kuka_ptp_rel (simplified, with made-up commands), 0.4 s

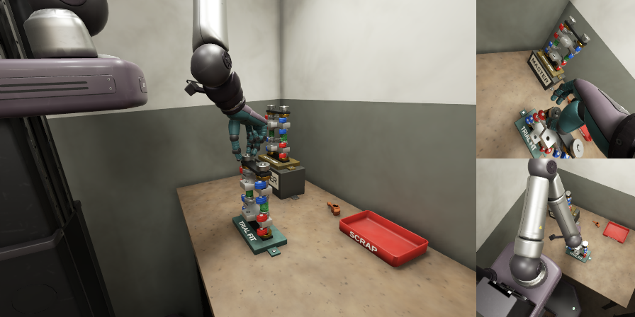R joints -15 57 -32 136 -49 -62 20, 373 -4 211, 0 2 -100, 88 48 0, 37, tips 14 20 124, 24 72 125, 6 72 126, -10 40 66, -21 39 60. Torso joints 902. Base. Camera 165 -512 372, 33 89 -30, 93 -36 -6

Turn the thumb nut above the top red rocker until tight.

PTP_REL {A1 0.28, A2 0.51, A3 -0.86, A4 0.11, A5 0.85, A6 0.22, A7 -1.36}
GRIP(18.4)
SET_thumb({thumb_x -0.3, thumb_y 9.4, thumb_z 0.1})
SET_index({index_x -0.3, index_y -9.4, index_z -0.2})
SET_middle({middle_x 0.0, middle_y -5.4, middle_z -1.1})
SET_base({forward 0.0, left 0.0, turn_left 0.05})
